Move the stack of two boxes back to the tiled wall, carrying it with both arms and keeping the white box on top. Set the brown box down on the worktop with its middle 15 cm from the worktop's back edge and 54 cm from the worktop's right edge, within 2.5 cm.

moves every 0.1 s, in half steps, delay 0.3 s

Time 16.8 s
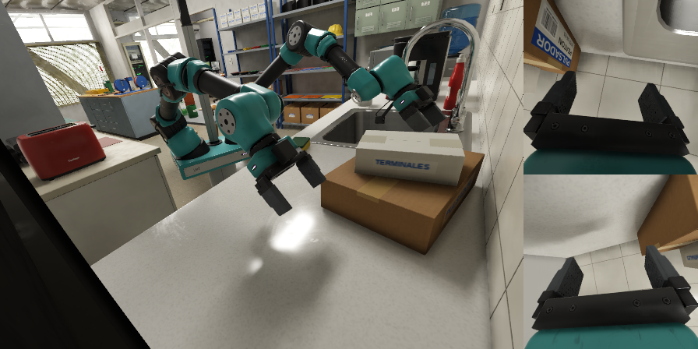C527 R511563344552572454571494570094 L612561416540570441579506561094

R483472520510500507500 L483472520510500507500
R492488507 L491486508
hold
R500500500 L500500500502500501500
hold
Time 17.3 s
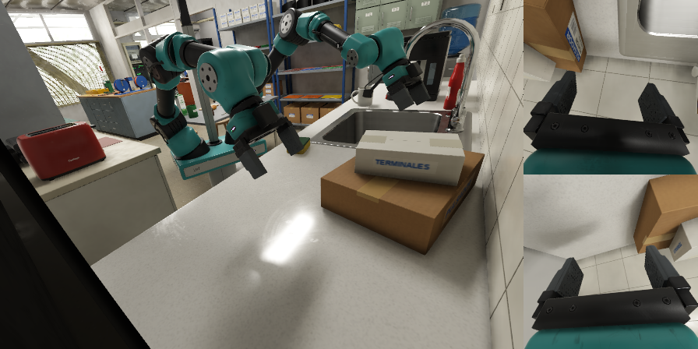C527 R502549353543582463572493569094 L604548426532580450579507561094

hold
hold
hold
hold
hold
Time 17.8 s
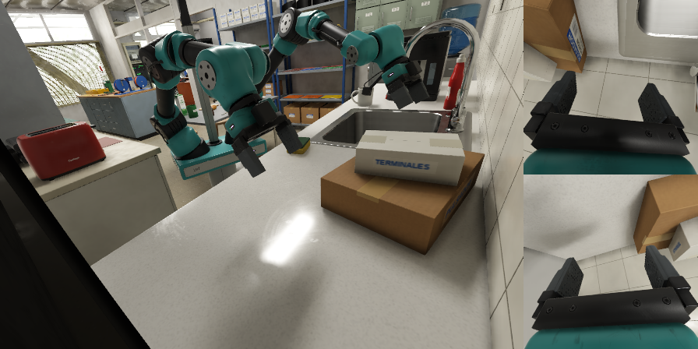C527 R501549353543583464572492569094 L604547426531581451579507561094

hold
hold
hold
hold
hold
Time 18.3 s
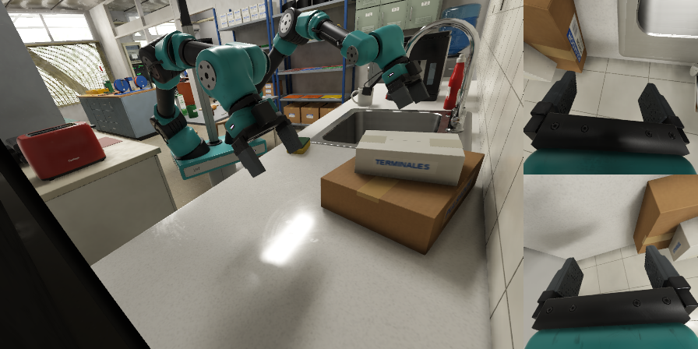C527 R502549353543583464572492569094 L604547426531581451579507562094

done
